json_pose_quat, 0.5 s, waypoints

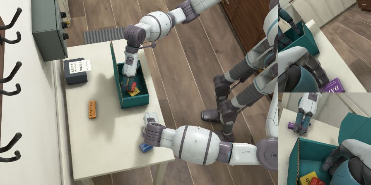R 686 100 81, 0 2 -100, 38 93 2, 70, tips 21 11 153, 30 102 155, 6 102 155. L 599 359 21, 0 -1 -100, -12 99 -1, 35, tips 22 -27 153, 30 -82 155, 6 -81 155. Base. Camera 713 953 1331, -4 -53 -85, -100 6 1
{"right": {"position": [0.686, 0.100, 0.081], "rotation": [0.002, -0.193, -0.981, -0.010], "gripper": 0.070, "thumb": [0.021, 0.011, 0.153], "index": [0.030, 0.102, 0.155], "middle": [0.006, 0.102, 0.155]}, "left": {"position": [0.599, 0.359, 0.021], "rotation": [0.001, 0.060, -0.998, 0.004], "gripper": 0.035, "thumb": [0.022, -0.027, 0.153], "index": [0.030, -0.082, 0.155], "middle": [0.006, -0.081, 0.155]}, "base": [0.000, 0.000, 0.000]}

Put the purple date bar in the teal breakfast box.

{"right": {"position": [0.672, 0.035, 0.175], "rotation": [0.053, -0.322, -0.942, -0.080], "gripper": 0.043, "thumb": [0.021, 0.027, 0.153], "index": [0.030, 0.088, 0.155], "middle": [0.006, 0.088, 0.155]}, "left": {"position": [0.605, 0.345, 0.049], "rotation": [-0.001, 0.061, -0.998, 0.010], "gripper": 0.016, "thumb": [0.024, -0.052, 0.147], "index": [0.030, -0.066, 0.150], "middle": [0.006, -0.072, 0.152]}}
